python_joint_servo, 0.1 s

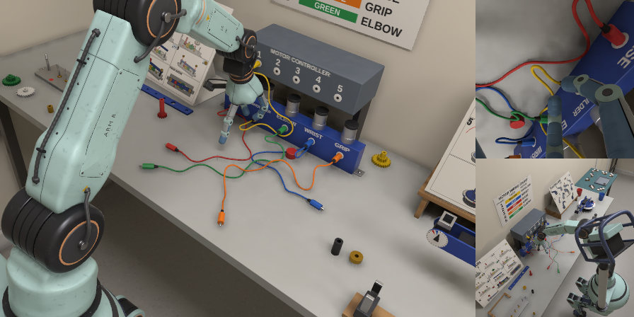R joints -6 17 96 -6 35 9, 570 49 66, 34 0 -94, 94 1 34, 81, tips 0 -112 127, 15 9 147, -15 8 146. Torso joints 118. Base. Camera -253 -500 729, 63 44 -64, 62 -78 8
arm.servo_j([-0.104, 0.304, 1.668, -0.099, 0.619, 0.154])
arm.gripper.move(0.081)
arm.move_thumb(0.000, -0.112, 0.127)
arm.move_index(0.015, 0.009, 0.147)
arm.move_middle(-0.015, 0.008, 0.146)
torso.move(0.118)
base.move(0.000, 0.000, 0.000)

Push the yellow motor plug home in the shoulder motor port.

arm.servo_j([-0.102, 0.338, 1.647, -0.100, 0.603, 0.153])
arm.gripper.move(0.084)
arm.move_thumb(0.000, -0.116, 0.123)
arm.move_index(0.015, 0.008, 0.147)
arm.move_middle(-0.015, 0.008, 0.147)
